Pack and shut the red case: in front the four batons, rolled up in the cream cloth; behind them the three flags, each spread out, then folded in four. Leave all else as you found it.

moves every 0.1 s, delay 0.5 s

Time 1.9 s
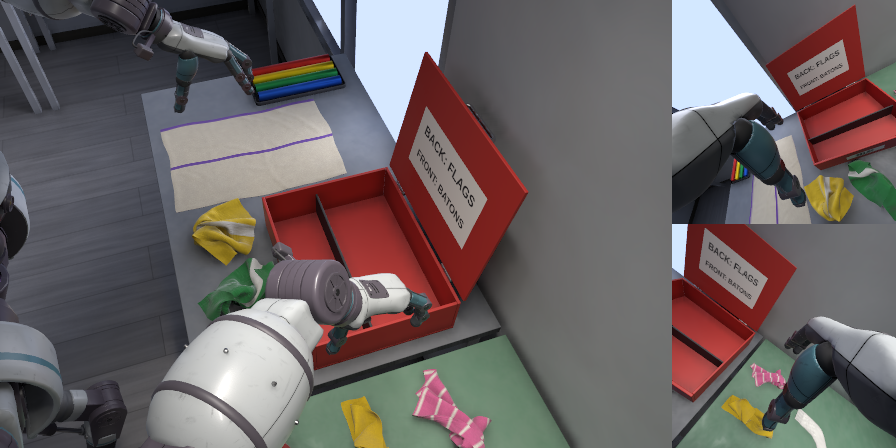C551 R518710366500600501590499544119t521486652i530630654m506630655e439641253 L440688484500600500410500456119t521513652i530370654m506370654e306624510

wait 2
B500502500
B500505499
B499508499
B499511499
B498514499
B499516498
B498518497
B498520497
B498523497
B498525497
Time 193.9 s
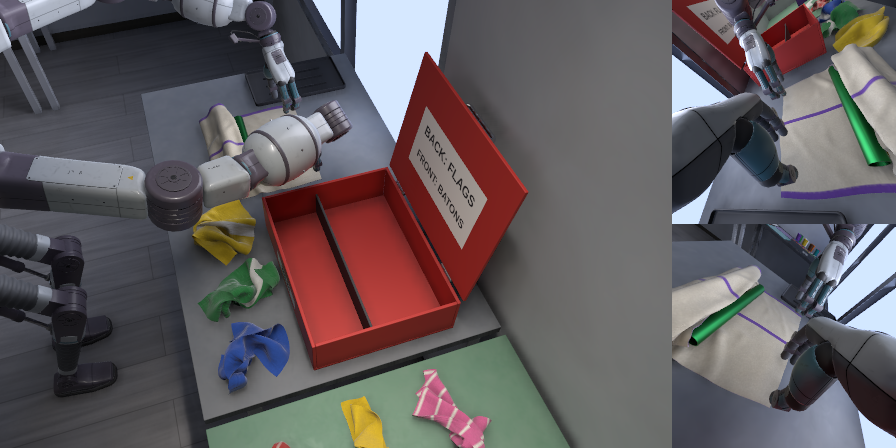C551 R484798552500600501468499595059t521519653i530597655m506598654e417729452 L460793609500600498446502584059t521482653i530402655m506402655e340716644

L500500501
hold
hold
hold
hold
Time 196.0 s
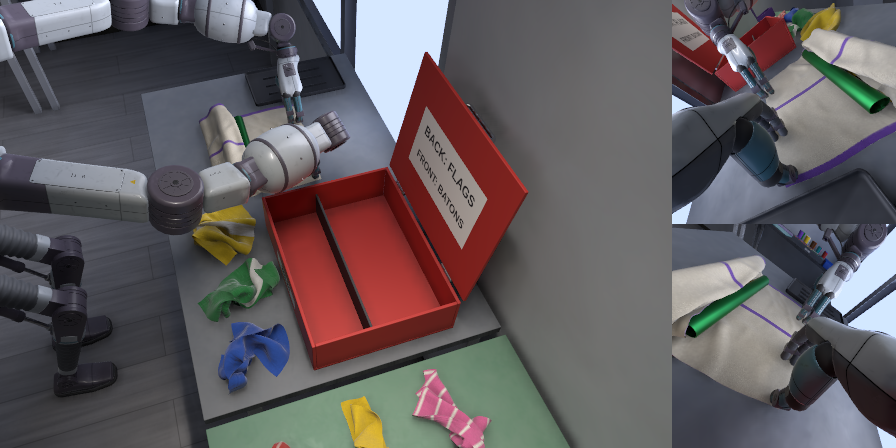C551 R483807553500600501468499595060t521518653i530598655m506599655e416733454 L463806612501600499467501594059t521482653i530402655m506402655e352726631

hold
R500504500t501500500 Lt501501500
hold
Lm499500500
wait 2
R500503500
Rt501502500i500498500m500498500e500498500 L501501500t500498500i500502500m500501500
R500503501t501504500i500497500 L501501499t500496500i500503500m501501500
Rt501512499i500492499m500496499 L501501498t501488499i500507499m501504499
R499503502t502523496i500486498m500493498 L501501498t501479497i500513498m501508499
R499503503t502530494i500482497m500490498 L501501498t502471494i499518497m500511498
R499502503i500486498m500490499 L502501498t501479495i499515497m500510498
R499500502t500507499i500494499m500493500 L501500498t501491498i500508499m500507499
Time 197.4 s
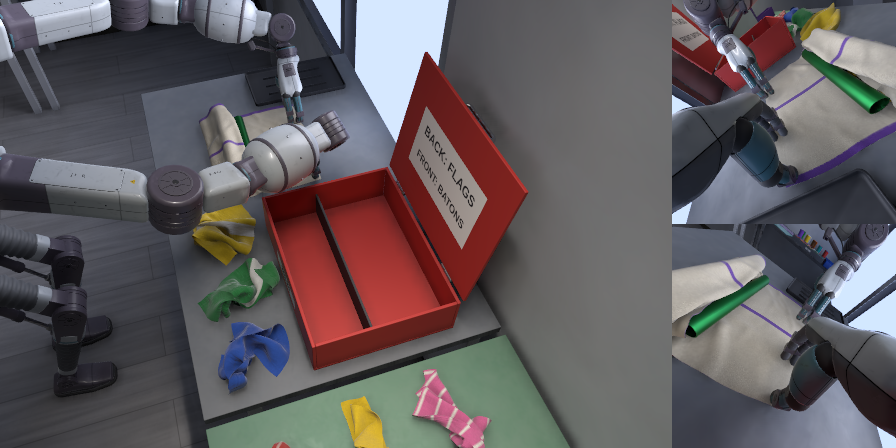C551 R483807553500600500468500595059t521518653i530597655m506598655e416732454 L463806612501600499467501594059t521482653i530403655m505402654e352726631

R499500502t499496502i500500501m500495501 L501500498t500504502i500499501m500501501
Rt499493503 L501499497t499514504i500492502m500498501
R500500502t499492503i500504502m500500501 L501500497t498519505i500488503m500496502
R500501502t499490503i500505502m500502501 L501500498t499513503i500493502m500499501
R499501503t499487502i500508501m500504501 L501501498m500499501
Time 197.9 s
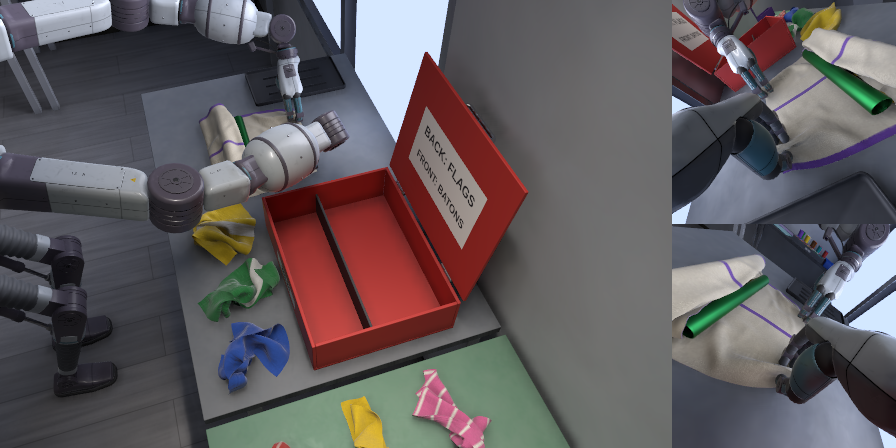C551 R482807554500600501468499595012t523549648i530577652m506586652e416733454 L464807611501600499467501594012t523452648i529423651m506415652e352726631

Rt500492502i500504501m500501501 L501501498t500501500i500502500m500502500
R499502502t500493502i500504501m500501501 L501501498
R500502502t500498501i500500501m500499500 L501501498t500497500
Rt500503500i500498500 L501501497t500499500m500499500
R500503501t501508498i500495499m500497499 Lt501490498i500506498m500502499
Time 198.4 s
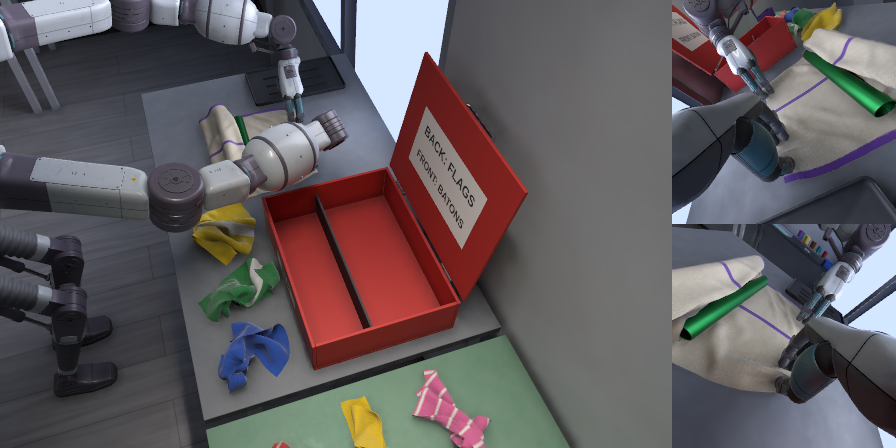C551 R482807555500600501468499595024t522538652i530581654m506584654e416733455 L464806610501600499467501594036t522469653i529413655m506413654e352726630

Rt501510498i500495498 Lt501481495i500512497m500506498
Rt500505499i500498499 Lt502477494i500515496m500508498
R500502501t500506499i500497500m500498500 Lt502480493i500513496m500508498
Rt501510497i500494499m500497499 L500500499t501488497i500509498m500506499
Rt502519494i500488497m500493498 Lt500498500i500503500m500503500
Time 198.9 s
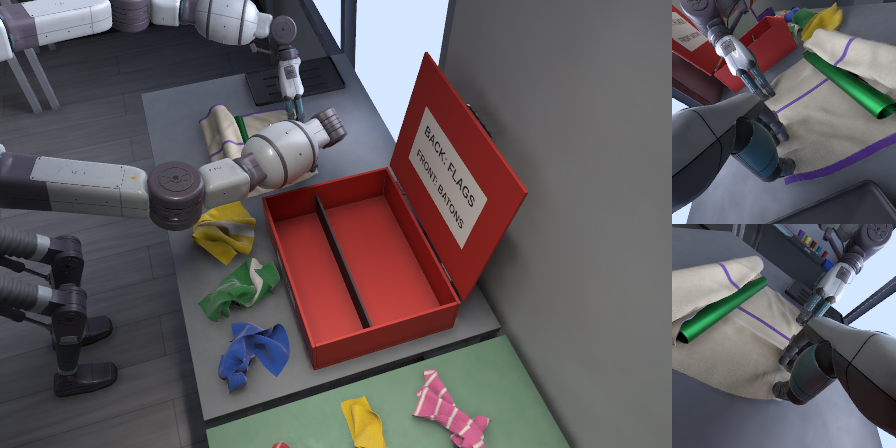C551 R482807556500600501468499595031t521533653i530584655m506584654e416733456 L465806609501600499467501594033t522469653i529416654m506414654e353726630

R500501501t502517494i500488496m500493498 L501500499t500499501
Rt500509497i500494498 Lt499502501i500502500m500501501
R499500501t500506499i500494499m500497500 L501500499t499503502i500501501
R499500501t500505499i500495499 Lt499505502i500499501m500500501
Rt501509497i500491497m500497499 L500500499t500501501i500501501m500501501
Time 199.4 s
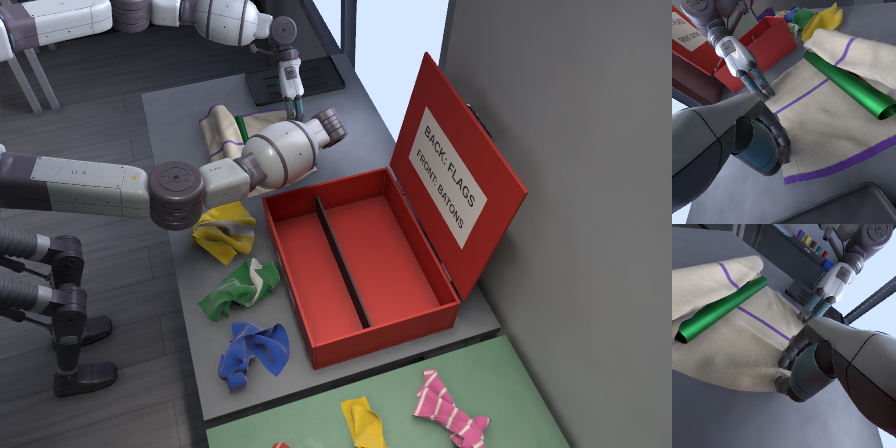C551 R481807556500600501468499595011t523546650i529576653m506580653e416733456 L465807609501600499467501594000t523447648i529429651m506425651e352726630

Rt501508498i500492498m500497500 L500500499t499509503i500494502m500499502
R500501501t501509497i500491497m500497500 Lt499507503i500496502m500500501
Ri499490497 L501501499t500503501i500498500m500499500
R500501502t500508498m500498500 L501501499t501495499i500503499m500501499
R500501501t500505499i499492498m500499500 Lt501492498i500505499m500502499
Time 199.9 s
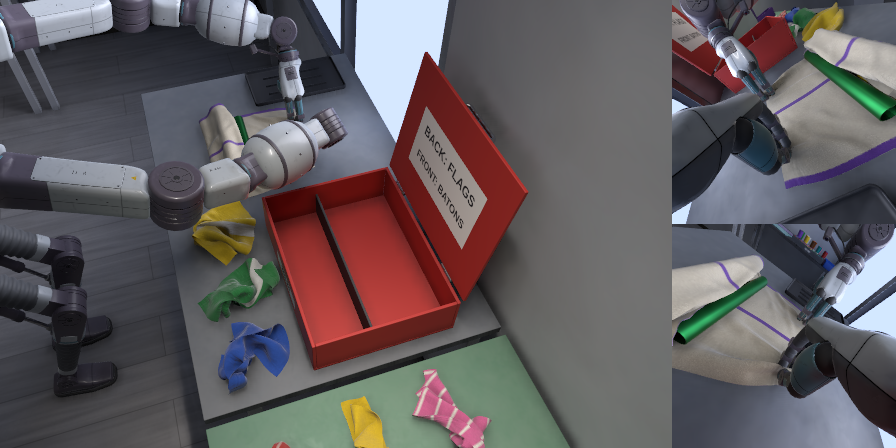C551 R481807557500600501468499595000t523554649i530572653m506573652e416733456 L465807608501600499467501594003t522451650i529430652m506425653e353727630

Rt500503499i500494498
Rt500504499i500493498 Lt500494498i500504499m500502500
Rt500505499i500492498 L500500500t501489496i500507497m500504499
R500501501t501508497i500490497m500498499 L500500499t501486494i500509496m500505498
Rt502518492i500484494m500494498 Lt502482492i500512495m500506497
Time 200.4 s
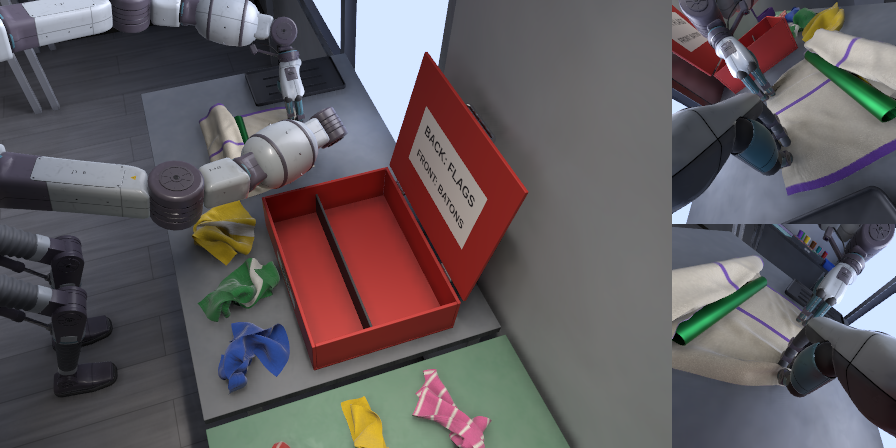C551 R481807557500600501468499595000t523554650i529573653m506570652e416733457 L465806608501600499467501594006t522454652i529429653m506426654e353727630

R499502501 L501500499t503483493i500513495m500505498
R499501501t502517493
Rt502519492i499483494 Lt503483493i499514495
R500501501t502520491i499482493m501496498 Lt503482492i498515494m500503499
Rm501495498 L500500499
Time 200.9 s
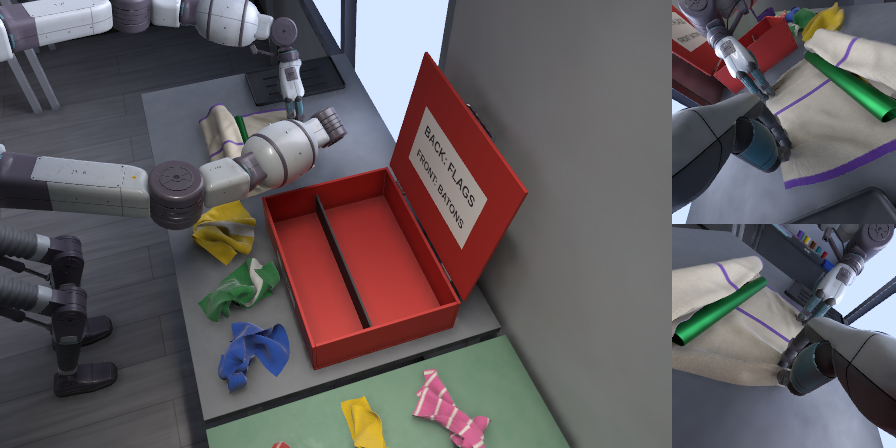C551 R481807557500600501468499595000t523554650i530572654m506570652e416733457 L465807607501600499467501594000t521445649i530433652m506431652e353727630

R500502501 Li499516493m500503499
hold
hold
hold
Lt504482492
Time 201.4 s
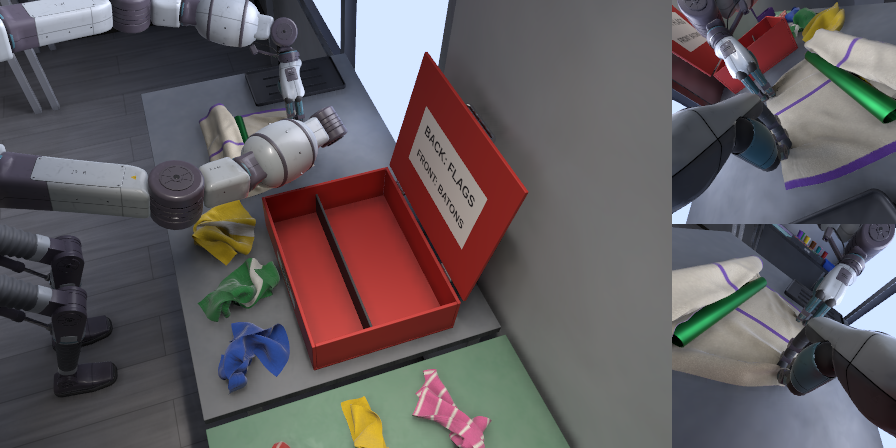C551 R481807558500600501468499595000t523554650i530572654m506568652e416733457 L465806607501600499467501594000t520444649i529432653m506434651e353727630

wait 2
R499498500 L500498500m501503499
R499494499 L499495499
R498491499 L499491498
R498489499 L498490498m500503499
R497488499 L497488498e498490505
R497486499 L496486499
R496484498 L496483499t501509504i500497502m499496503
R494482498e503488490 L495483499t501506504i500501502m500499503
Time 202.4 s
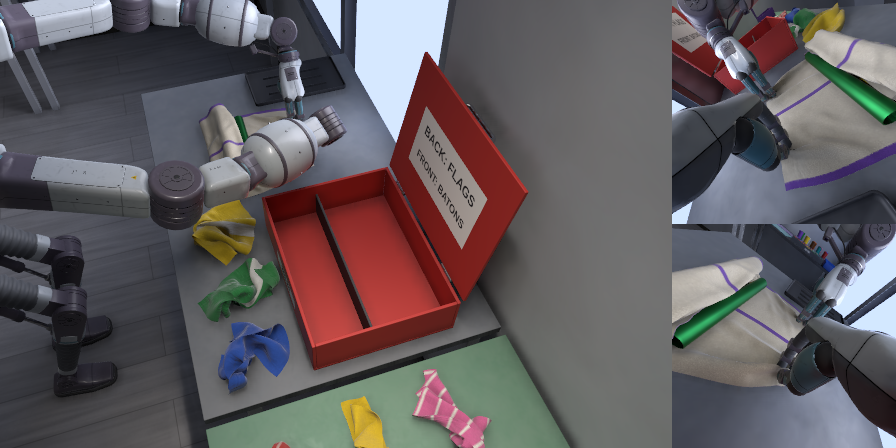C551 R481806558500600501468499595000t523554650i530572654m506568652e416732456 L465805607501600499467501594000t521443649i530433653m507435651e352726631

R494481498 L493482498t501504503i500502501m500501502
R493481498 L493482497t501500500i500503499m500501500
R494489498 L495488498t502486495i500511496m500505498
R498495499 L498495499t503475490i499517493m500508496
Lt502480492i499514494m500506497
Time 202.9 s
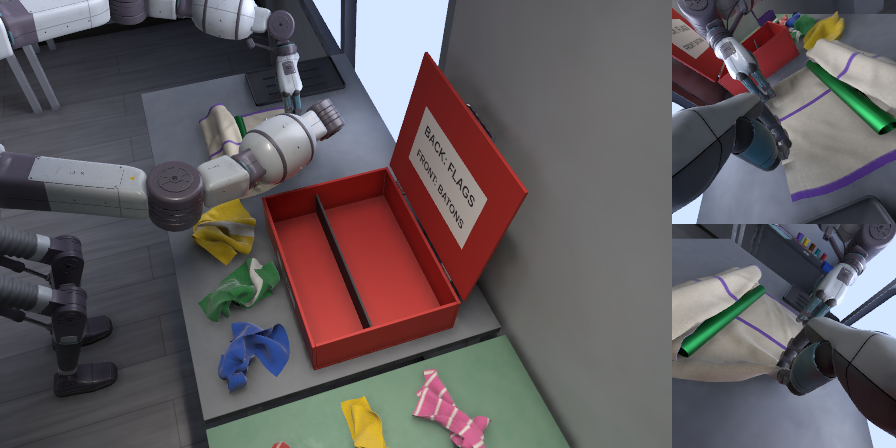C551 R479799557500600501468499595000t523554650i530572654m506568652e417729452 L463798606501600499467501594000t521447651i530431654m506433653e350721634

Lt502489496i499509496m500502499
Lt501497499i500504499m500499501
Lt501502500i501501500m500497501
hold
L501502501t500507500i501495500m500493501
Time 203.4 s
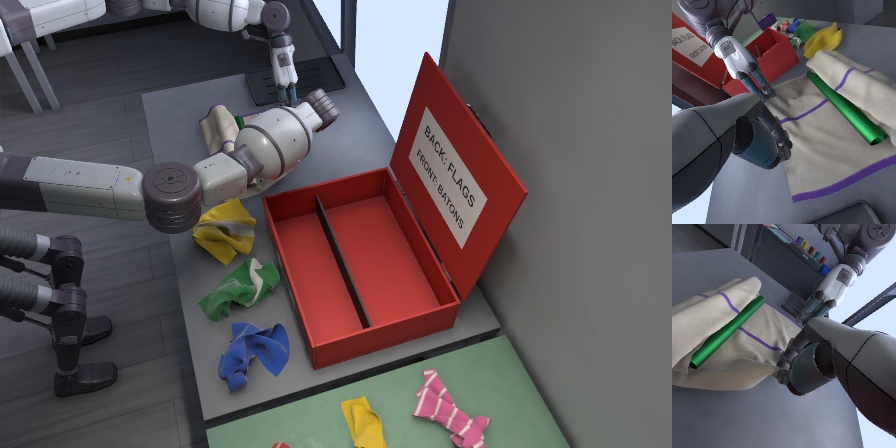C551 R476793556500600501468499595000t523554650i530572654m506568652e418726448 L461792605501600499467501594000t521446652i530434655m506437653e347718637

L502504502t500520501i500486501m500485501
L502506502t500531501i501473502m500472501
L502506502t500528501i499474500m500479500
L502506502i499482499m500484500
L502506503m500492500
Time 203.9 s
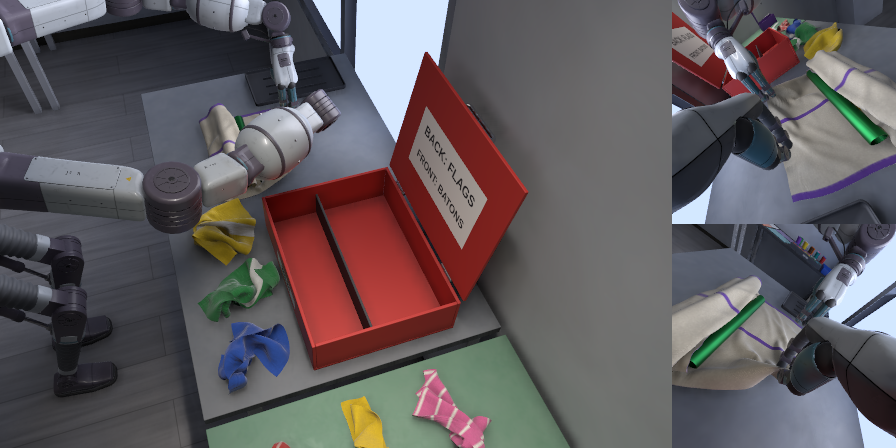C551 R476793556500600501468499595000t523554650i530572654m506568652e418726448 L461792605501600499467501594000t521449652i531434655m506435654e347718637

L502506503499500500500t501501500i500498499
L502506503
L502506503
L502506503
L502506502
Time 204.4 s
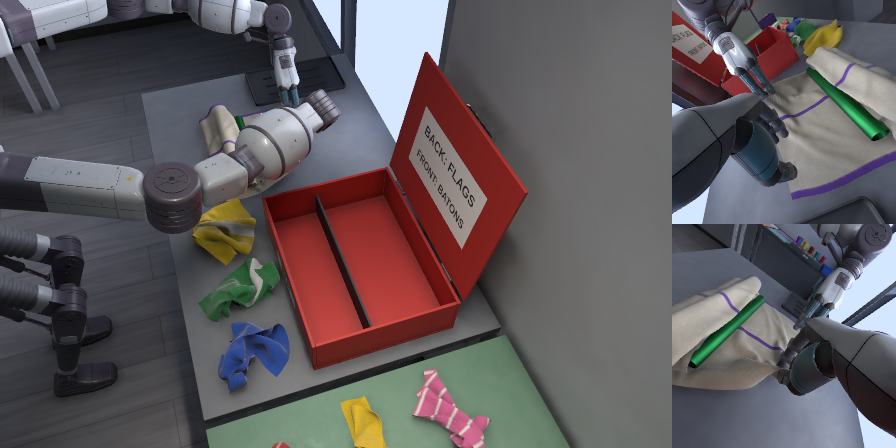C551 R476793556500600501468499595000t523554650i530572654m506568652e418726448 L462795606501600499467502594057t521482653i530403655m505405655e349720635

L503506502
L503506502
L503505502
L502505502499500499500
L502505503
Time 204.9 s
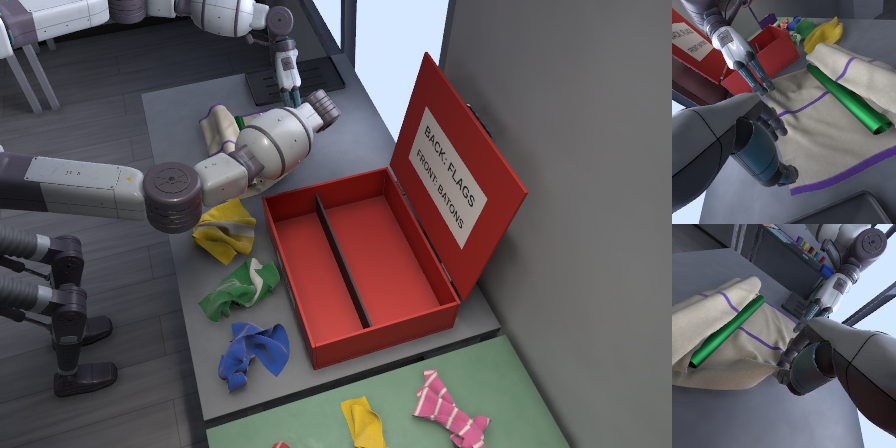C551 R476793556500600501468499595000t523554650i530572654m506568652e418726448 L463798608501600498467502594059t521482653i530402654m505402655e350723634

L502507503
L502507502
L501508502
L501509501
L500508500
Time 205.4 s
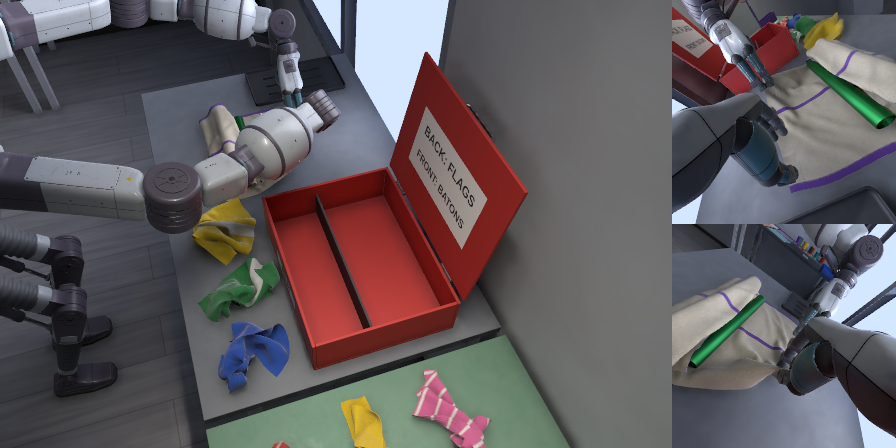C551 R477793556500600501468499595000t523554650i530572654m506568652e418726448 L464801609501600497467503594059t521482653i530402654m505402655e351725632

L500506500
L500503500
L500503500
L500502500
hold
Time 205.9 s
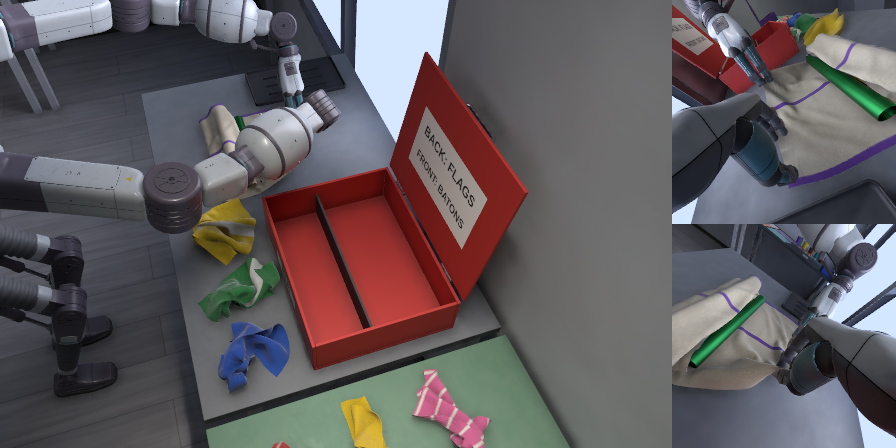C551 R476793556500600501468499595000t523554650i530572654m506568652e418726448 L465805610501600497467504594059t521482653i530402654m505402655e352728630

hold
hold
hold
L500501500t500498500i500502500m500501500
L500501499t500496500
Lt500491499i500505500m500503499e502497500
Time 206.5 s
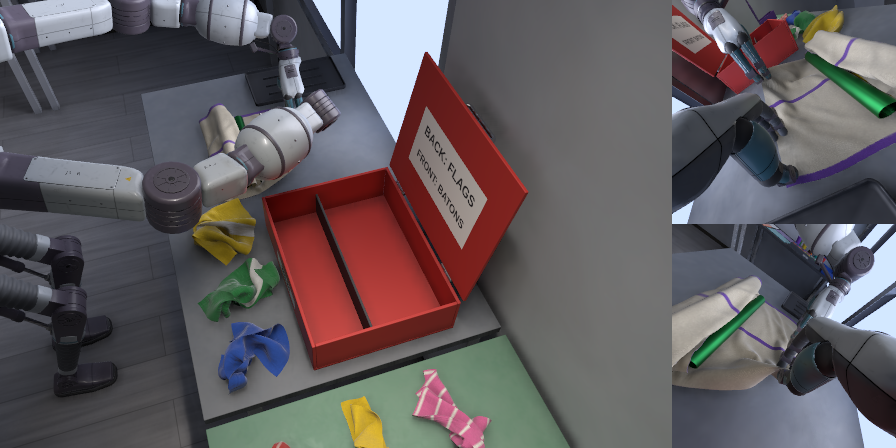C551 R476793556500600501468499595000t523554650i530572654m506568652e418726448 L465806610502600497467503594059t521482653i530402654m505402655e353728630

L501501498t501483498i499510499m501506499
L501501498t502475495i499515497m501509498
L501501497t502477495i500515497m500510498
L501500498t501489498i500508499
L501499498t498518504i500491503m500497502
L501499498t498520505i500490503m500497502
L501500498
L501500498t500503500i500501500m500502500
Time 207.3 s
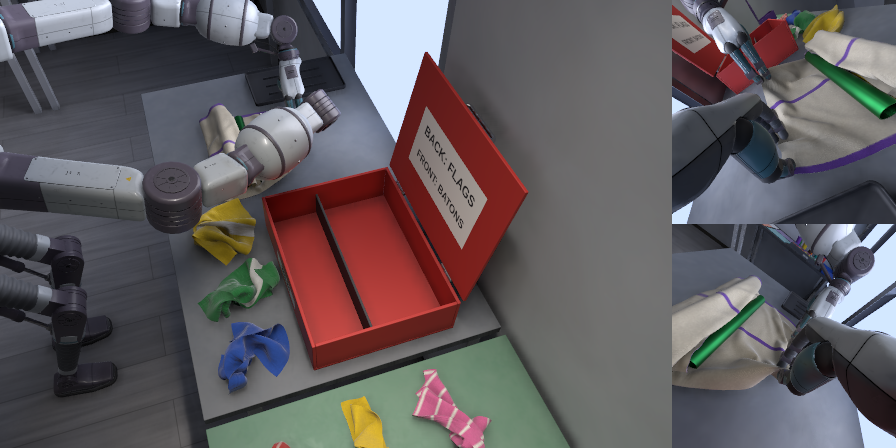C551 R476793556500600501468499595000t523554650i530572654m506568652e418726448 L465806609501600497467503594027t523460650i529416652m506410653e353727629

L501501498
L501501498t500498500m500501500
L500501498t500499500m500499500
L500501497t501491499i500505499m500502500
L501501497t502481495i500512497m500506498
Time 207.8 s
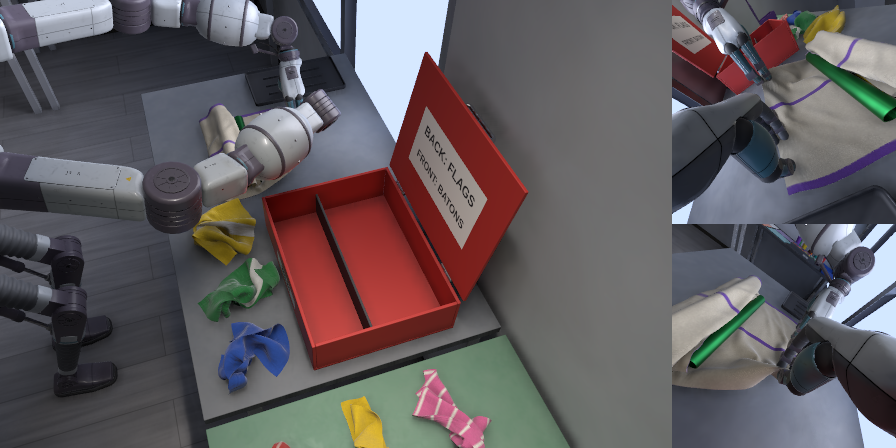C551 R476793556500600501468499595000t523554650i530572654m506568652e418726448 L466806608502600497467503594039t521471653i530412655m506411654e353727629

Lt503471492i500518495m500510497
L501500499t502477493i500515496m500509498
Lt498515504i500492503m500497502
Li500487504m500495503
Lt498519505
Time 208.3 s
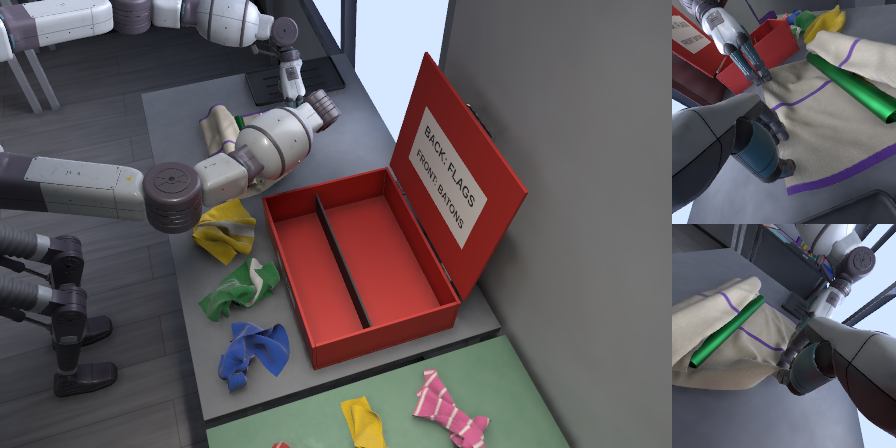C551 R476793556500600501468499595000t523554650i530572654m506568652e418726448 L466806607502600497467503594031t522466652i529416654m506414654e354727629

hold
Lt500503501
hold
Lt500502501
Lt500502501
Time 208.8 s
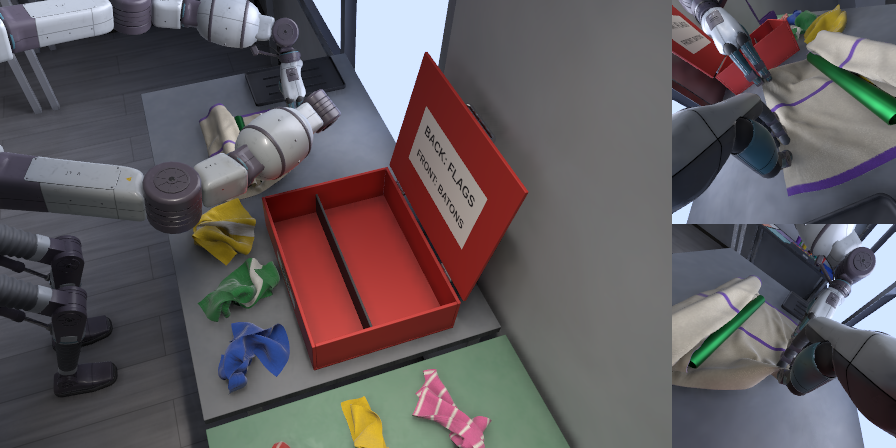C551 R476793556500600501468499595000t523554650i530572654m506568652e418726448 L466806606502600497467504594025t521464652i530419654m506417654e354727628

L500499500t500505501i500498500m500498500
L500496501501500501500
L500494501t500506500i500497500m500497500
Lt500505499i500495500m500495500
L499499499501500500500t500506499i500492500m500492500
Lt500508500i500490500m500490500
Lt500510500i500489500m500489500
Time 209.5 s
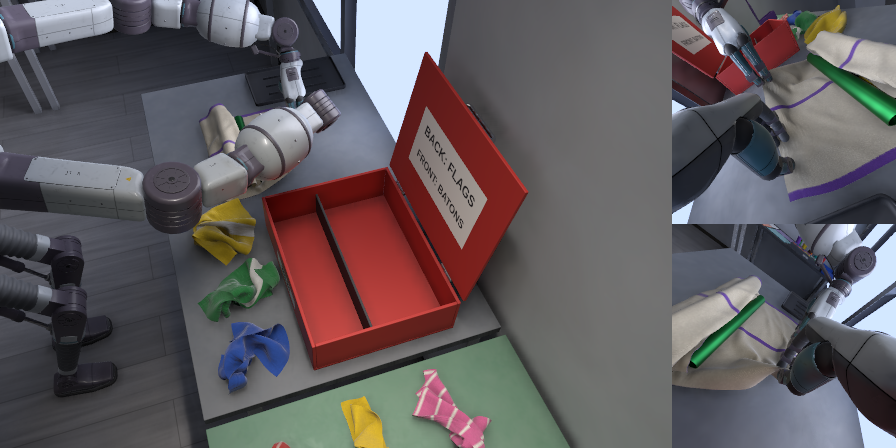C551 R476793556500600501468499595000t523554650i530572654m506568652e418726448 L466806606501600497467503594034t521470654i530416654m506415655e354727629

Lt500509500i500491500m500491500
hold
hold
hold
hold
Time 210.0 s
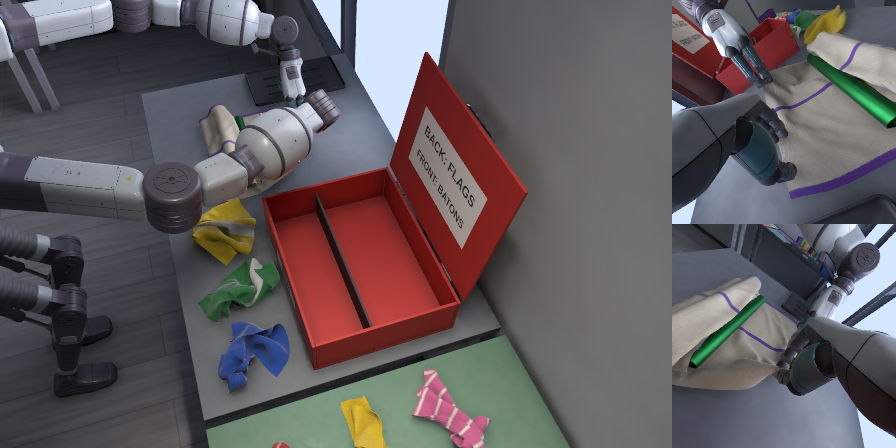C551 R476793556500600501468499595000t523554650i530572654m506568652e418726448 L466804606501600499467502594056t521480653i530404654m506403655e354726629

R500500501
R500499502
R499499503 L499499500
R499499503
R499499503
R499499503 L499500500
R499499503
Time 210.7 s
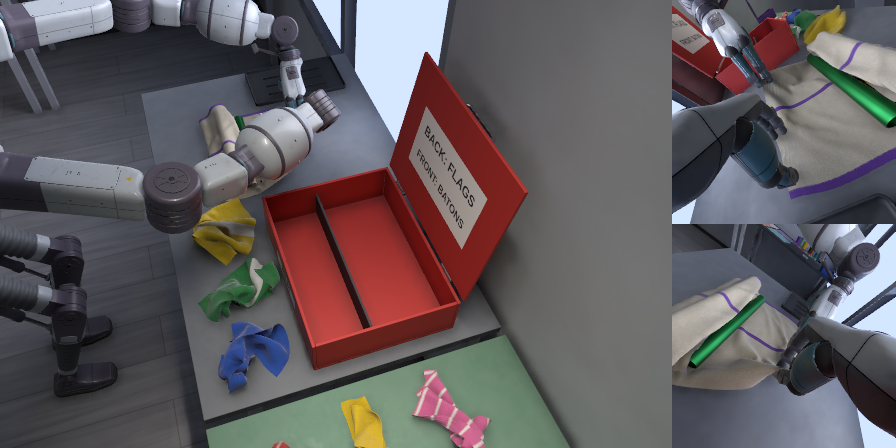C551 R476793557500600501468499595000t523554650i530572654m506568652e418726449 L466804606501600499467502594067t521486653i530398654m506398655e354726629

R499499504 L499500500
R499498504 L499501500
R499498504 L499504501
R499499503 L499507502
R499499503 L500506501
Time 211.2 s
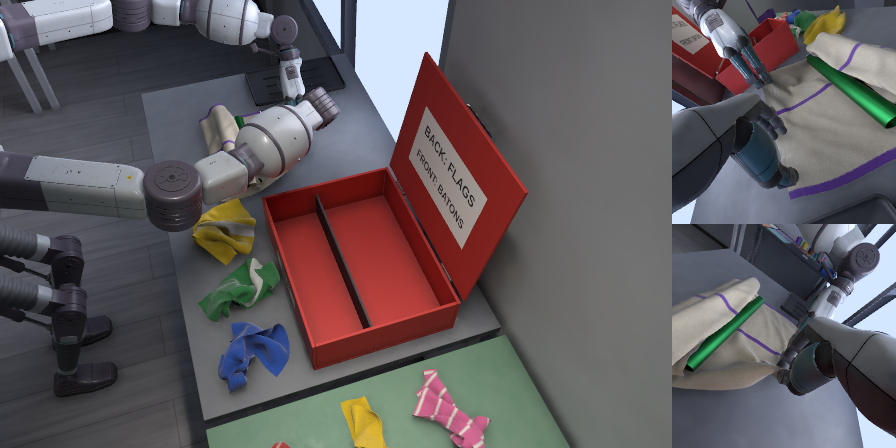C551 R476792558500600501468499595000t523554650i530572654m506568652e418726450 L466804606501600499467502594067t521486653i530398654m506398655e353726630

L500503501
R500499502
hold
Lt501501500
hold
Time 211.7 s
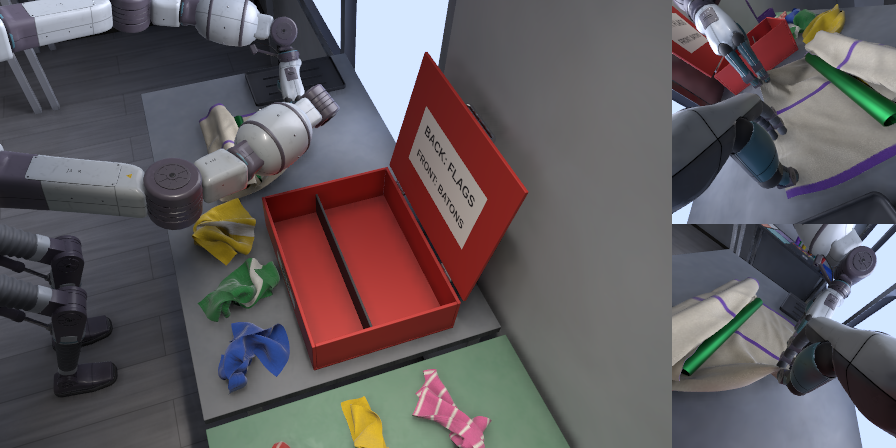C551 R476792560500600501468499595000t523554650i530572654m506568652e418725451 L465806607501600499467502594067t521486653i530398654m506398655e353727630

Lt500499500i500502500m500502500
R499501501 L500501501t500498500i500501500m500501500
R499501503 L500501502t500492500i500504500m500502500
R498501504 L499500502t501483498i500510499m500505499
R499501504 L499501502t502474496i500516498m500509498
R499502504 L499501503t502473495i500518498m500511498
R499501504 L500500503t501485497i500511498m500509499
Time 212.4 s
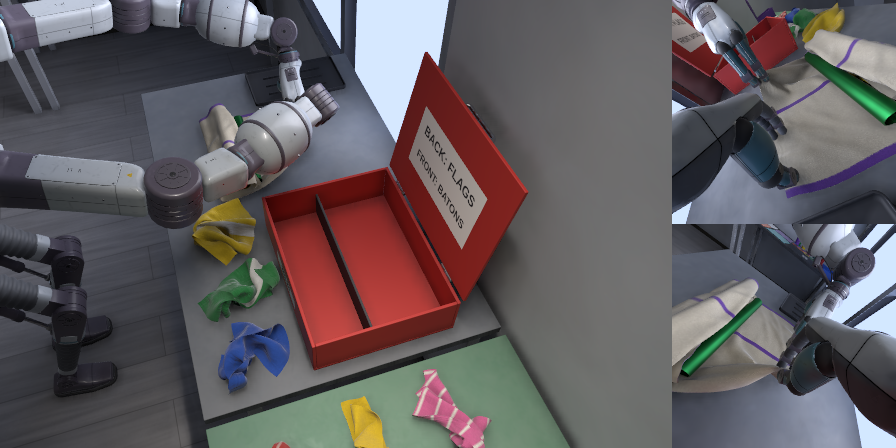C551 R476791560500600501468499595000t523554650i530572654m506568652e418725451 L465806607501600499467501594066t521486653i530399654m506399655e353727630

R499501504 L500499502t498518504i500490502m500498502
R499501504 L499499502t498520505i500490503m500498502
R498501504 L499500502t498517503i500491502m500497501
R498501504 L499501503t500505500i500501500m500501500
R499501504 L499501502i500501500
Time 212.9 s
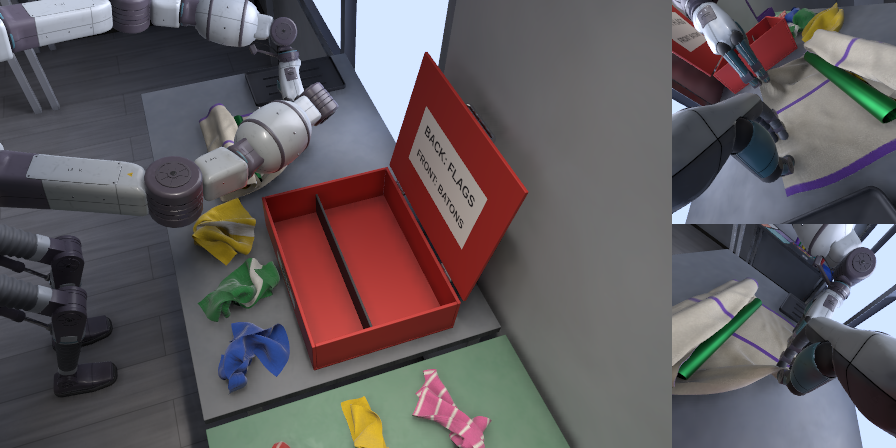C551 R475792562500600501468499595000t523554650i530572654m506568652e418726453 L465807608501600499467502594022t523457649i530418653m506410653e353727630

R499501504 L499501502t500498500i500502500
R499501504 L499500502t500497500i500502500
R498501504 L500500503t501489499i500507499m500503500
R499501504 L500501503t502480496i500513497m500507498
R499501504 L500501502t502471492i500519495m500511497
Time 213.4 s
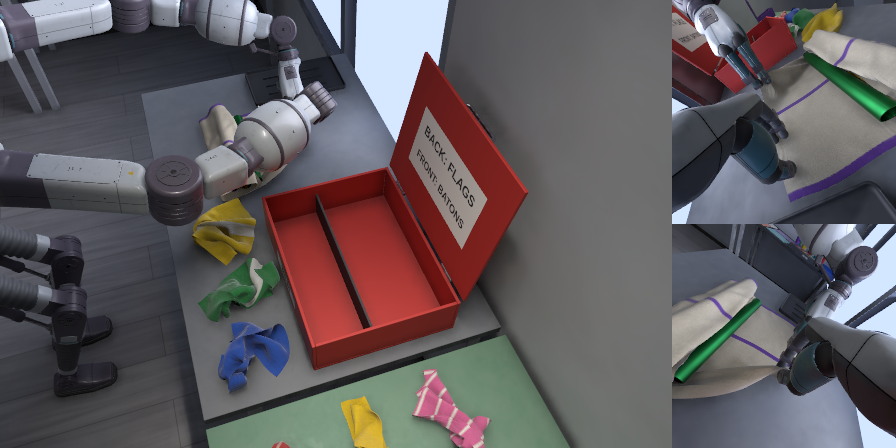C551 R474793564500600501468499595000t523554650i530572654m506568652e417726454 L465806609501600499467501594045t521474653i530409655m506409654e352727630

R499501504 L499500502t502477493i500516496m500510498
R499501503 Lt501489497i500508498
R499500502 Lt498523507i500487504m500496503
L500500500
Li500489503
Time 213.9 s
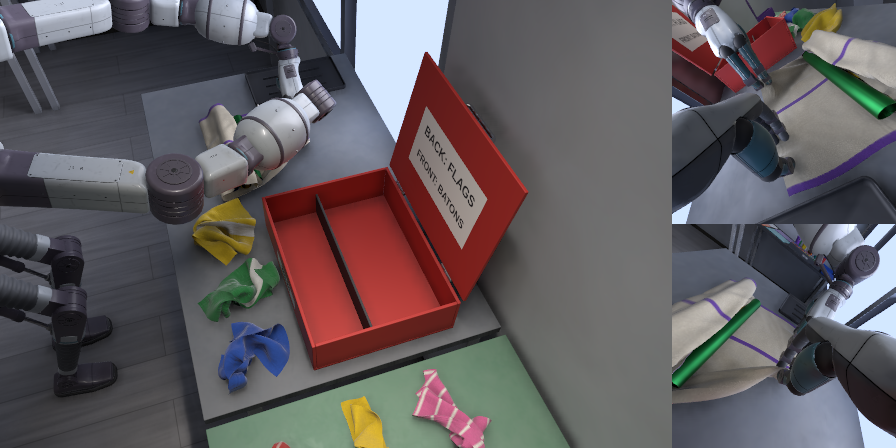C551 R473793566500600501468499595000t523554650i530572654m506568652e417727456 L464806610501600499467502594021t523459651i530420653m506414653e352727630

hold
Lm500499500
L500500500t500501500i500501500m500501500
L500496500t500503500i500499500m500499500
L500490500t499502500i500501500m500501500
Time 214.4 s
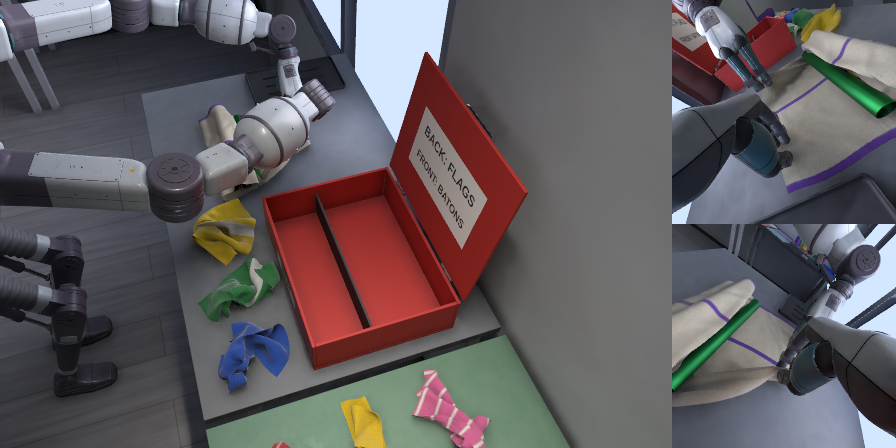C551 R473794567500600501468499595000t523554650i530572654m506568652e417727456 L464806611501600499467502594026t522464653i530418654m506417654e352727631

R500499498 L500488501500495500500t500504500i500497500m500497500
R501498495 L499492502500488500500t500506500i500493500m500493500
R501498492 L497498503500483500500t500509500i500490500m500490500
R502498492 L497500503500482500500e479492521
R502499491 L498499503500482500500
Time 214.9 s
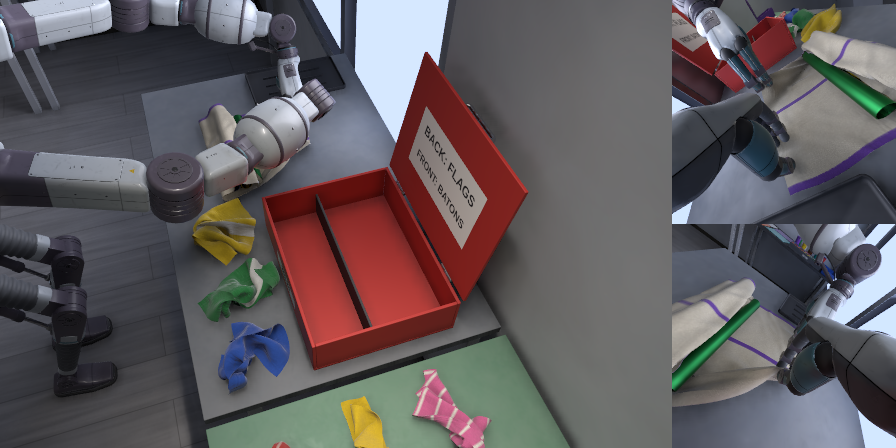C551 R473794567500600501468499595000t523554650i530572654m506568652e417727456 L464805611501600499467502594032t521469653i530416655m506416655e351726631

R502498492 L499499503500481500500
R501498491 L499499502500481499500
R501498492 L498500503500481499500e486487514
R502499491 L498499503500482499500
R502498492 L498498503500482500500
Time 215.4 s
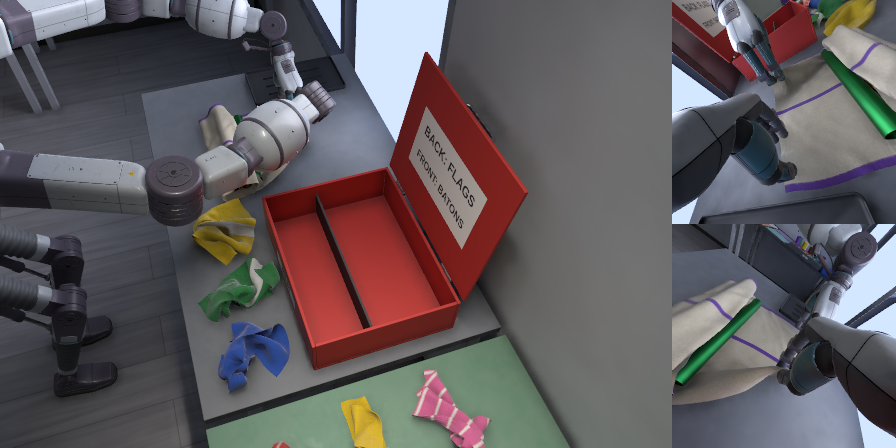C551 R474793564500600501468499595000t523554650i530572654m506568652e417727453 L463803612500600499444501583051t521478653i530406655m506406655e344723640

R502499491 L497500503500482500500
R501498492 L499499503500481500500e494477506
R501498491 L498499502500481500500
R502498491 L498498503501481500500
R502498491 L498499503501481500500
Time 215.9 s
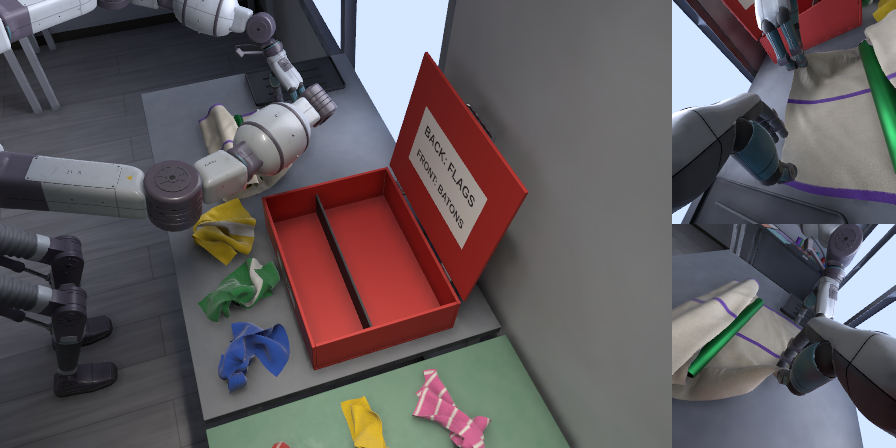C551 R474792559500600501468499595000t523554650i530572654m506568652e417727450 L462802613501600499420501560052t521478653i530406655m506406655e337716646

R502499492 L499499503500481499500
R501499494 L499500502500481500500e503481497
L499500501500481500500e501491499
L500500499500481500500e500499500
L500501500501480500500
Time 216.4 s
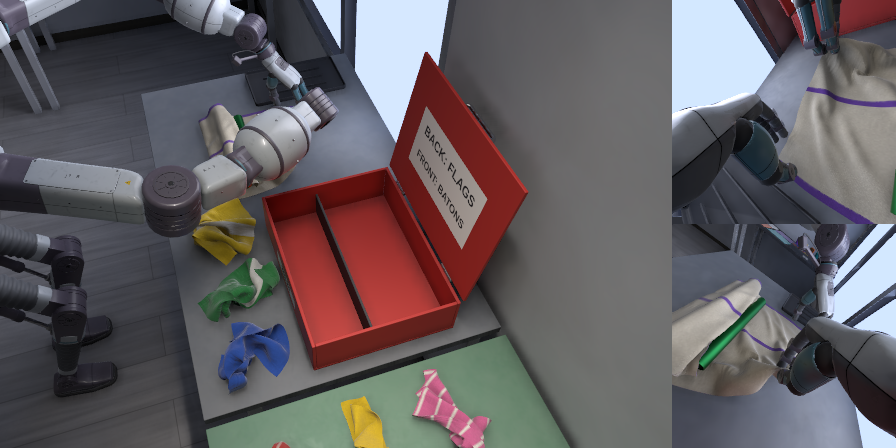C551 R475791555500600501468499595000t523554650i530572654m506568652e417726446 L461802615501600500405501531052t521478653i530406655m506406655e335704648

L501500500501480500500
L501500499500480500500
L500500500500480500500
L500500500500480500500
L500501500501480500500
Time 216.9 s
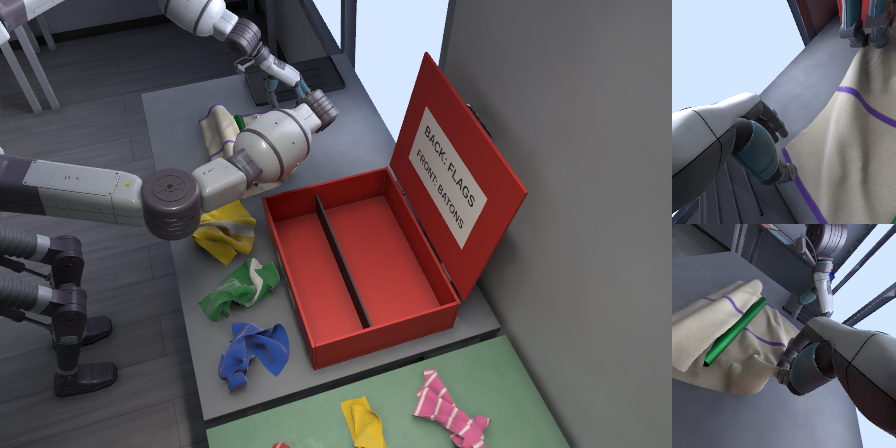C551 R475791554500600501468499595000t523554650i530572654m506568652e417727445 L461802615501600500400501499052t521478653i530406655m506406655e336699647

L500501500501480500500
L501500499501480500500
L501500499500480500500e510499491
L500500499500481500500
L499501500501481500500
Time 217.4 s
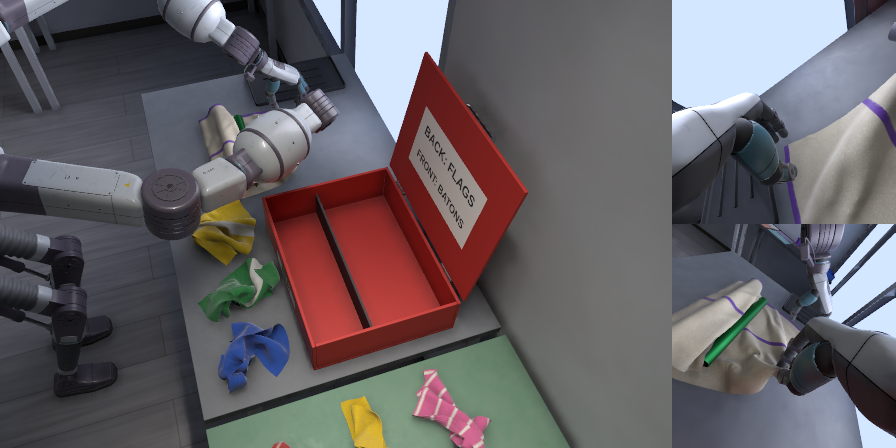C551 R475791554500600501468499595000t523554650i530572654m506568652e417726445 L461802615501600500406500465052t521478653i530406655m506406655e338700646

L500501499501481500500
L500501500501480500500e515503487
L500500500500485501500
L500500499500493501500
hold
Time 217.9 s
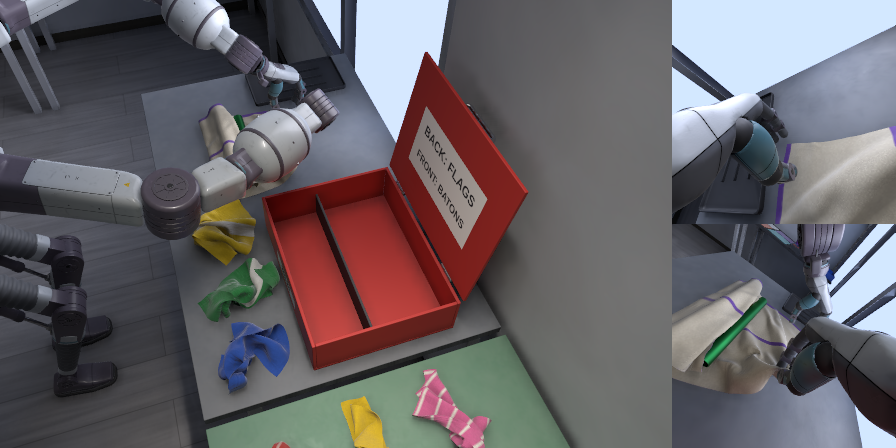C551 R475791554500600501468499595000t523554650i530572654m506568652e417726445 L461802615501600500424501435052t521478653i530406655m506406655e343701641

L500500500501500500500
hold
hold
hold
hold
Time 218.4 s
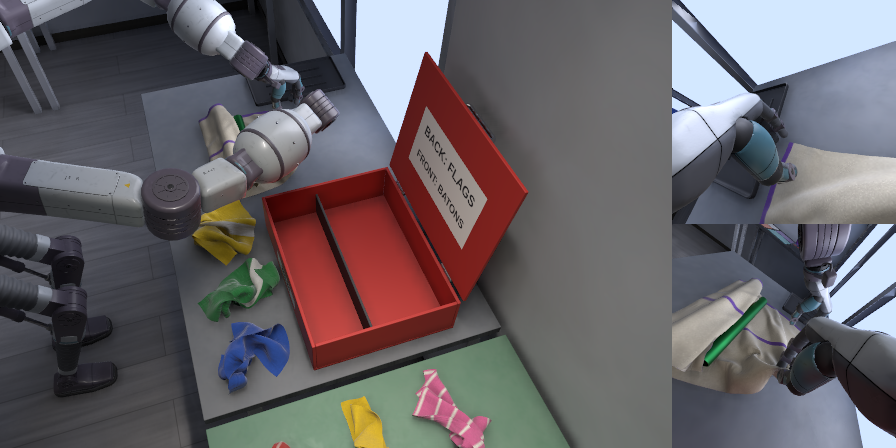C551 R476791554500600501468499595000t523554650i530572654m506568652e417726445 L461802615500600500438500421052t521478653i530406655m506406655e347702638

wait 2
L501503498t500501500i500499500m500499500
L502506496
R500500500 L502508494
L502507495
L501506497
L500505499
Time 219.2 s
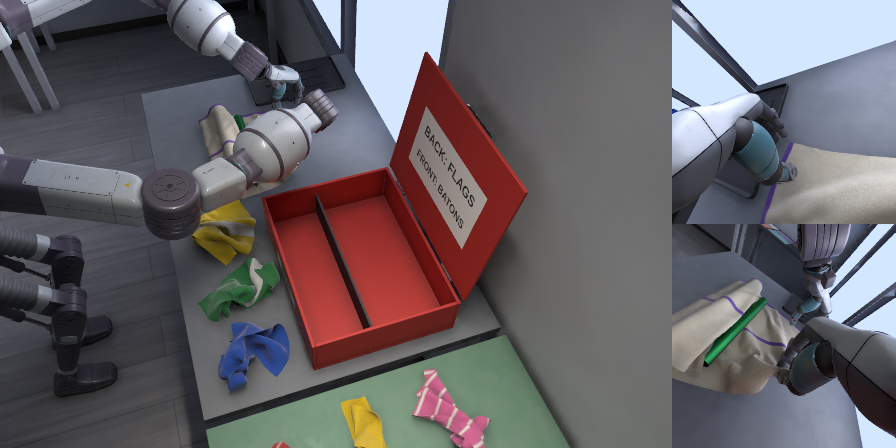C551 R475791554500600501468499595000t523554650i530572654m506568652e417726445 L461802615501600501438501421052t521478653i530406655m506406655e348702638

L500504500
L500504500
hold
hold
R500500500
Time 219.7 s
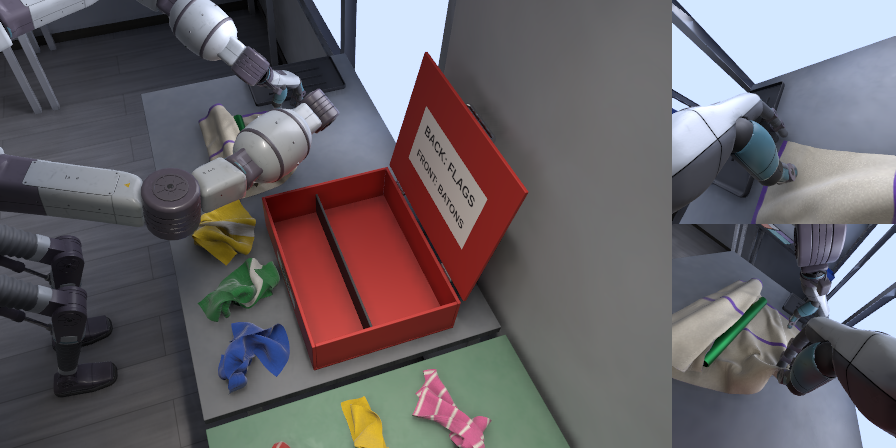C551 R475791554500600501468499595000t523554650i530572654m506568652e417726445 L462806613500600501438501421053t521479653i530405655m506405655e349705636

Lt501500500
hold
Lm500501500
L499502500t501496500i500503500m500502500
L499502499t500498500i500502500
L498502498t500497500e501497499
Lt501490499i500506499m500504499
L498502498t502481497i500512498m500507498
Lt502480496i500513498m500508498
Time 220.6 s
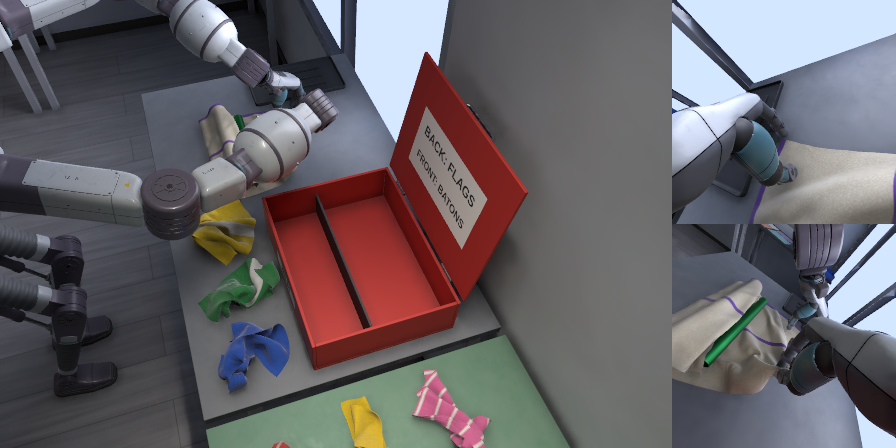C551 R475790554500600501468499595000t523554650i530572654m506568652e417726445 L462807613500600500438501421052t521479653i530406655m506406655e349705636

L498501499t502476494i500516497m500510498
L499500499i500512497m500509498
L499500498t500493499i500507499m500507500
L499500498t499503502i500500501
L498500498t499506503i500498502
